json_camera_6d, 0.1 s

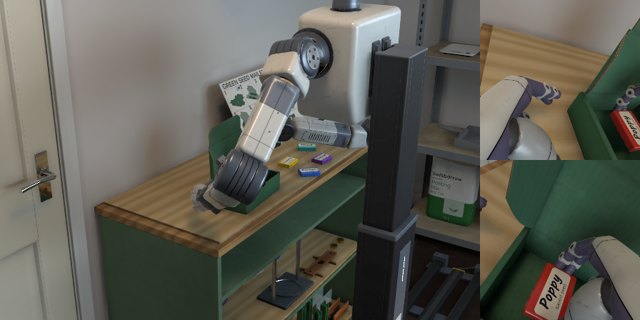R 10 69 2032, -10 97 22, -86 -19 47, 65, tips 15 6 125, 24 86 126, 7 85 125, -10 43 56, -22 42 51. L -64 110 1905, 46 22 86, 86 14 -49, 96, tips 15 12 123, 23 -106 124, 6 -107 125, -10 -40 66, -22 -39 60. Base. Camera 903, 0 -93 -38
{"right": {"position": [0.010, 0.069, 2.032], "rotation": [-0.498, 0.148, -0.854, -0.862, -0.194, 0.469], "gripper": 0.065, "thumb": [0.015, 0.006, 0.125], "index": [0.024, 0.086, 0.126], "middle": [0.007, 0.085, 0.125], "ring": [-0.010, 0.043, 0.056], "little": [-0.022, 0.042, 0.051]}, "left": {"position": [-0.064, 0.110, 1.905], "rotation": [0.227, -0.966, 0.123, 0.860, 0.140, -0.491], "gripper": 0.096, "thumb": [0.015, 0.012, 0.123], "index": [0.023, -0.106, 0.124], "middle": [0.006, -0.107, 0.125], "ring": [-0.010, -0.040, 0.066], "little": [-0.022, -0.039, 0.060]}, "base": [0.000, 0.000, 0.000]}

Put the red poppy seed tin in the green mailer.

{"right": {"position": [0.005, 0.099, 2.047], "rotation": [-0.500, 0.146, -0.854, -0.861, -0.195, 0.470], "gripper": 0.050, "thumb": [0.016, 0.028, 0.123], "index": [0.023, 0.074, 0.124], "middle": [0.006, 0.073, 0.123], "ring": [-0.010, 0.043, 0.056], "little": [-0.021, 0.041, 0.052]}, "left": {"position": [-0.064, 0.110, 1.905], "rotation": [0.227, -0.966, 0.123, 0.860, 0.140, -0.491], "gripper": 0.096, "thumb": [0.015, 0.013, 0.123], "index": [0.024, -0.106, 0.124], "middle": [0.006, -0.107, 0.125], "ring": [-0.010, -0.040, 0.067], "little": [-0.022, -0.039, 0.060]}, "base": [0.000, 0.000, 0.000]}
